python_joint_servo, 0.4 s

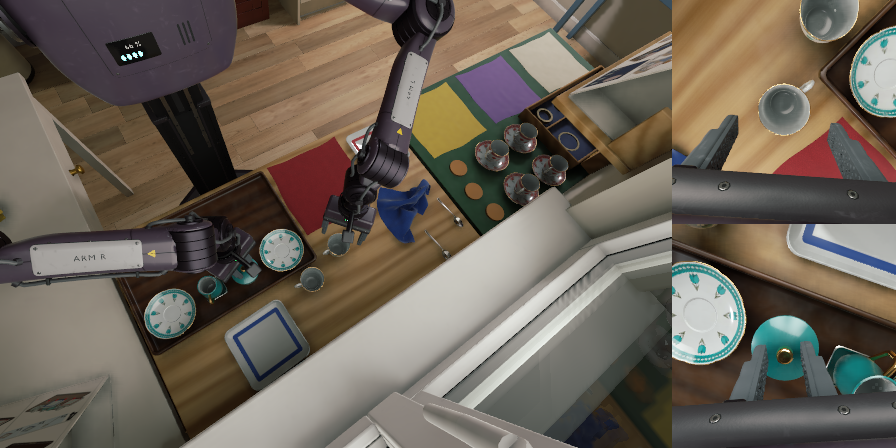R joints 54 31 -89 99 -65 -39 122, 397 -61 81, 16 7 -98, 43 -90 0, 30. L joints 62 51 -89 99 -61 -20 81, 457 191 115, 12 -13 -98, -76 -65 -1, 84. Torso joints 856. Base. Camera 621 -41 886, -24 28 -93, 54 83 12
right.servo_j([0.942, 0.547, -1.555, 1.734, -1.141, -0.679, 2.132])
right.gripper.move(0.030)
left.servo_j([1.084, 0.887, -1.545, 1.729, -1.066, -0.341, 1.418])
left.gripper.move(0.084)
torso.move(0.856)
base.move(0.000, 0.000, 0.000)

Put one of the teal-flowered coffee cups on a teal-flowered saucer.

right.servo_j([0.986, 0.563, -1.503, 1.800, -1.258, -0.648, 2.207])
right.gripper.move(0.038)
left.servo_j([1.077, 0.879, -1.548, 1.715, -1.055, -0.343, 1.409])
